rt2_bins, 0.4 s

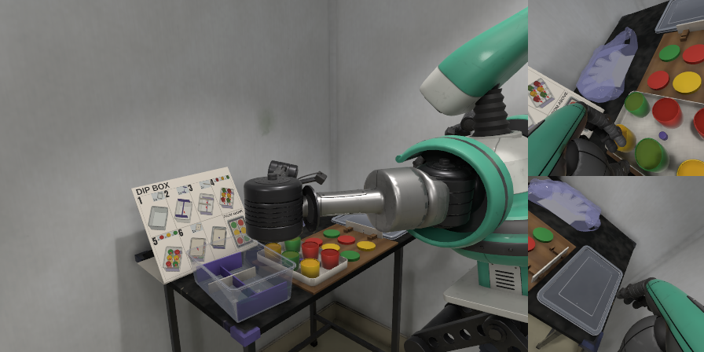R 354 -385 999, 1 0 -100, 100 1 1, 96, tips 15 -12 123, 21 106 124, 4 106 125, -13 107 122, -28 104 102. L 512 165 928, -1 1 -100, -82 57 1, 15, tips 15 -32 124, 23 -62 125, 7 -62 125, -10 -41 65, -21 -39 59. Base. Camera -221 845 1341, 74 -62 -24, -65 -76 -5

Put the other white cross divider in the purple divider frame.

0 128 128 128 128 128 128 0 128 128 128 128 128 128 128 128 128 128 128 128 128 128 128 132 56 127 128 128 79 216 128 128 128 128 128 128 128 128 128 128 128 128 128 128 128 128 128 128
